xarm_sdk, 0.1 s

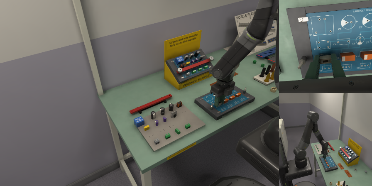R 372 23 32, 0 0 -100, -1 -100 0, 24. Base. Camera -99 684 693, 72 -33 -61, -48 -88 -8
arm.set_servo_cartesian([371.5, 22.6, 32.5, 179.9, 0.1, -0.5])
arm.set_gripper_position(183)
base.move(0.0, 0.0, 0.0)

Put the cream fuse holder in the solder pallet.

arm.set_servo_cartesian([372.1, 22.8, 30.1, 179.9, 0.0, -0.5])
arm.set_gripper_position(0)
base.move(0.0, 0.1, 0.0)
